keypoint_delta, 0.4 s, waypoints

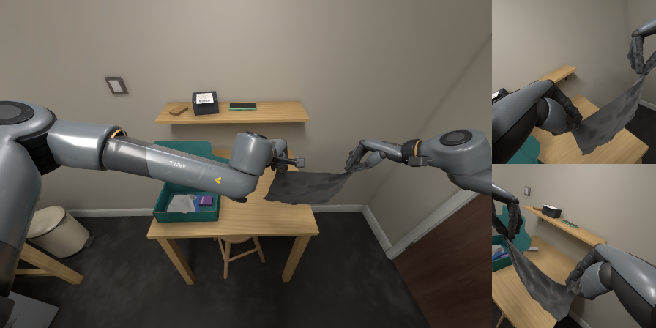R 317 380 408, -37 92 11, -28 -22 93, 0, tips 16 40 124, 24 49 124, 6 52 127, -13 48 121. L 110 378 405, 32 94 14, -22 22 -95, 0, tips 13 -41 124, 24 -49 125, 6 -51 125, -13 -47 121. Base. Head 0 42. Camera 1531, 0 67 74, 100 0 0

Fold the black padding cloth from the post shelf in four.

R500501502500501499500501499t506532485i499483492m500488494r500500500 L500501502500501499500501499t507470486i498518491m500509495r500499500 B500500500 E499500
